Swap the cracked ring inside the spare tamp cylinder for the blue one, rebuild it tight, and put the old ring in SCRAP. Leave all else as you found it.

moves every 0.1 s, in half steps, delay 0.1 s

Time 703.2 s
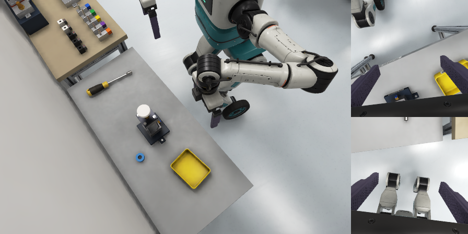C567 R457686432500600500463500593128e448624506 L508700341500600500537500407128e582647342

hold
B500500502
B500500508
B500500516
B500500525
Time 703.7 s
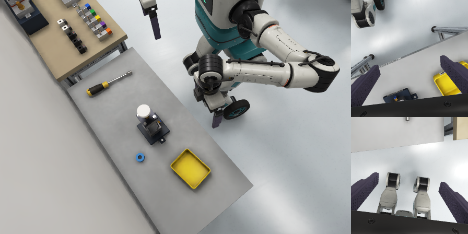C567 R458686430500600500462500592128e447624505 L510700341500600500538500408128e583647342

L502500500 B500500532
B500500540
R500500498 B500500547
B500500553
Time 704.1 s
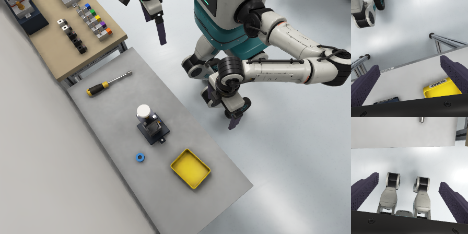C567 R462686422500600500452500588128e444624496 L524700338500600500548500412128e595647347

L502500498 B500500559
R502500500 B500500564
B500500569
B500500573
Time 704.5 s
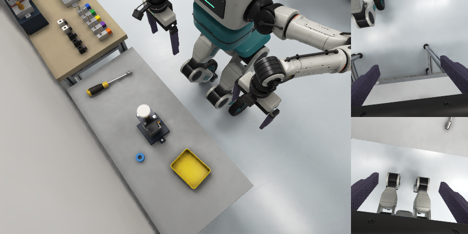C567 R473686408500600500437500577128e441624478 L549700337500600500563500423128e617648358

B500500577
B500500579
B500500581
B500500582
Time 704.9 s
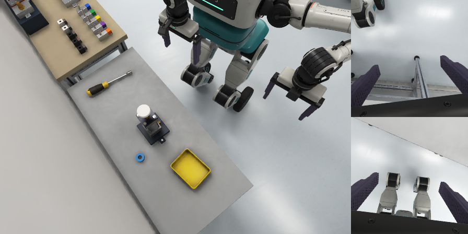C567 R492686392500600500418500558128e444624449 L585700344499600500582501442128e646648385

L502500502 B500500582
B500500581
B500500579
B500500577
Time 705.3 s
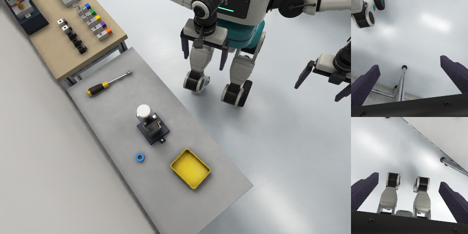C567 R513686382500600500407500536128e452624425 L615700359499600500593501464128e664648414

B500500574
L500500500 B500500571
B500500566
B500500561
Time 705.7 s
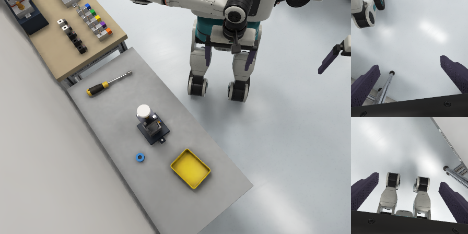C567 R533686378500600500401500515128e464624407 L637700377499600500599501485128e673648442

B500500555
L500500500 B500500548
L498500498 B500500541
B500500534
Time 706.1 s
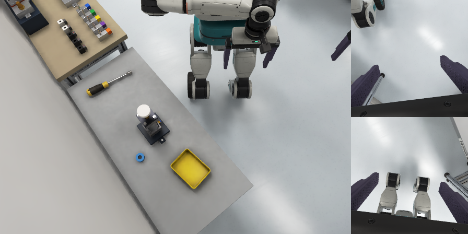C567 R548686378500600500400500500128e475624396 L650700392499600500600501500128e676648462

R498500500 B500500527
B500500519
B500500511
L498500498 B502500503
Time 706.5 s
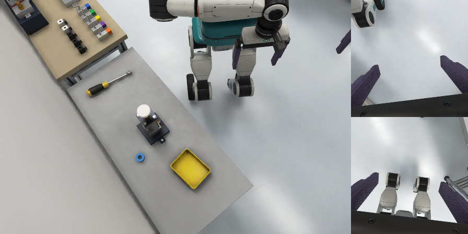C567 R553686378500600500400500493128e479624392 L655700399500600500600500507128e677647470

B510500500
B522500499
B535500500
B546500500
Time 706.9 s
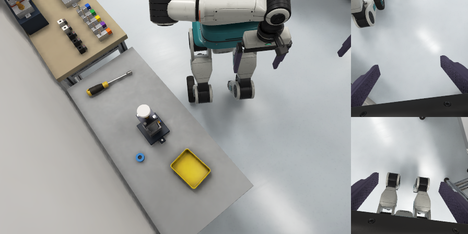C567 R553686372500600500400500493128e479624387 L655699393500600500600500506128e677647465

B554500500
B560500500
B562500500
B561500500
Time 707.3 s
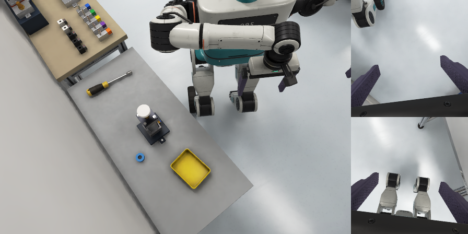C567 R555686344500600500400500494128e481624358 L657700365500600500600500506128e679647435

B558500500
B552500501
B543500500
B531500500
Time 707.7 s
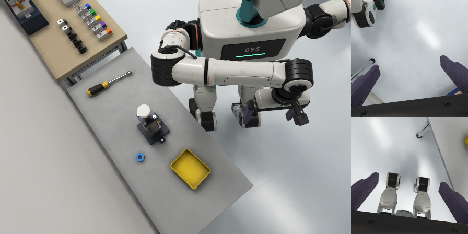C567 R557686321500600500400500493128e483624334 L658700341500600500600500507128e680647412

B519500500
B507500499
B500500493
B499500483
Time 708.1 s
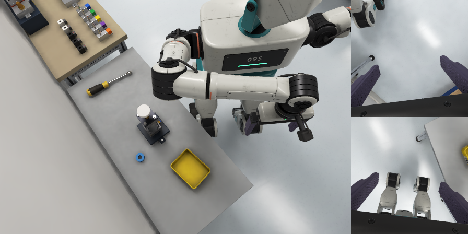C567 R557686316500600500400500494128e483624329 L659700336500600500600500506128e681647407

B500500471
R498502496 B501500460
R496500500 B501500451
B500500443
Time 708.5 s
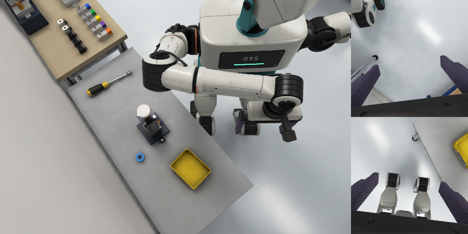C567 R548686315500600500400500504128e477624335 L651700326500600500600500496128e680647396

L498500498 B500500435
B500500429
B500500425
B500500423
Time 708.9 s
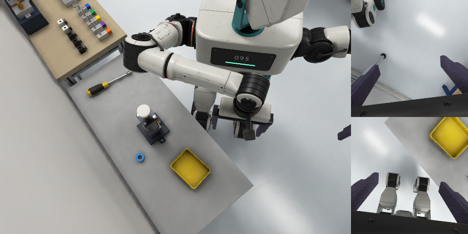C567 R528686317500600500403500524128e464624350 L632700306500600500597500476128e675647370

B500500423
B500500424
B500500427
B500500431
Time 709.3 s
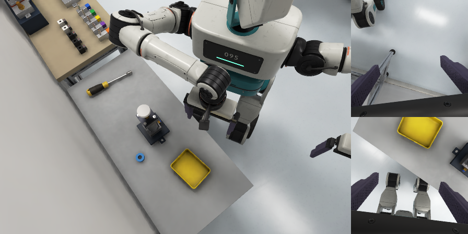C567 R505686325500600500412500548128e450624376 L602700287500600500588500452128e659646335

B500500438
B500500446
B500500455
B500500465
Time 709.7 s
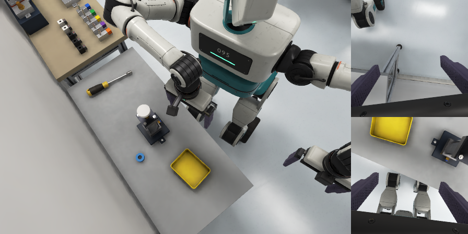C567 R492686333500600500422500562128e446624393 L581700280500600500578500438128e644646317

R500500498 L502500500 B500500476
B500500487
R502500498 L502500500
L502500500
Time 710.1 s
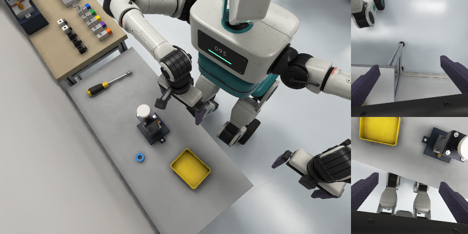C567 R488686335500600500425500566128e446624397 L575700278500600500575500434128e640647312

hold
hold
hold
R497500512498516500500 L492498495493506505500
R492500525498534500500 L483494492485516511493
